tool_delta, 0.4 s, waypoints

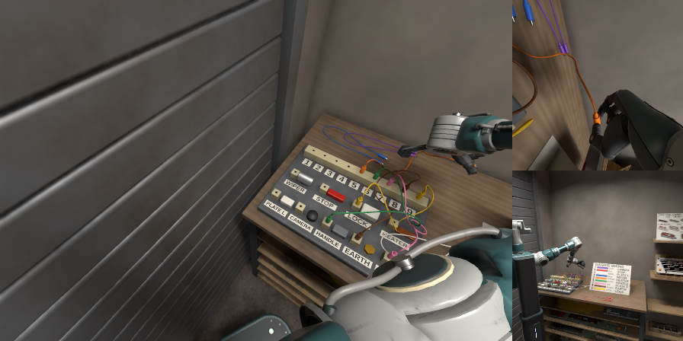R 583 460 368, 66 65 -38, 50 -1 87, 2, tips 18 35 107, 19 58 108, 6 46 62, -10 43 55, -22 42 51. Base. Head -25 52. Camera 1477, 0 79 62, 100 0 0

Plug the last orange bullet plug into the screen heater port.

R579506463457500463498t503517490i503483489m500500500r500500500l500500500 E500500
